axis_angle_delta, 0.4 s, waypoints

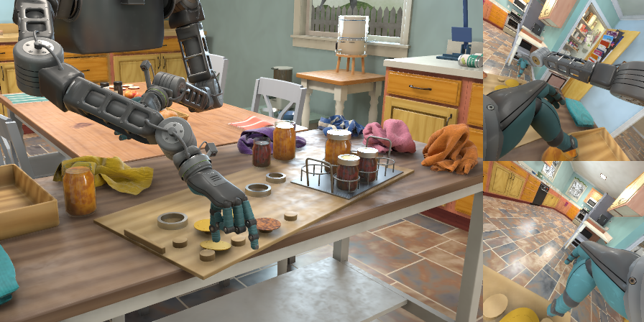R 752 -307 67, 21 -1 -98, 97 -8 21, 61, tips 15 -5 124, 15 98 125, 6 44 74, -10 40 66. L 321 -251 213, -32 -87 -37, -94 35 -1, 71, tips 15 -4 124, 21 -89 126, 4 -89 125, -13 -90 122. Base. Camera 1327 -978 496, -61 73 -30, 77 64 1

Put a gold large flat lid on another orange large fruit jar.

right position: -0.1 -0.1 -1.5; rotation: -0.92 -0.34 0.20 0.1; gripper: 6.1; thumb: 0.0 0.0 0.0; index: 0.0 0.0 0.0; middle: 0.0 0.0 0.0; ring: 0.0 0.0 0.0
left position: 0.0 0.0 0.0; gripper: 7.1; thumb: 0.0 0.0 0.0; middle: 0.0 0.0 -0.1; ring: 0.0 0.0 0.0
base: 0.0 0.0 0.0
